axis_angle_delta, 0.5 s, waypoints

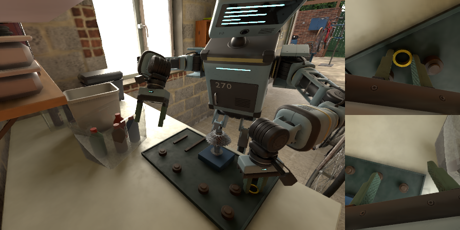R 657 -169 190, 55 8 -83, 15 -99 0, 90. L 617 208 22, 1 0 -100, 57 -82 0, 33. Base. Camera 1036 187 480, -74 -49 -46, -53 85 -5

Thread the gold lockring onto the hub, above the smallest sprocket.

right position: 0.1 0.0 0.0; rotation: 0.41 0.06 0.91 0.1
left position: -0.6 -1.0 3.5; rotation: -0.96 -0.26 0.13 0.1; gripper: 2.2
base: 0.0 0.0 0.0
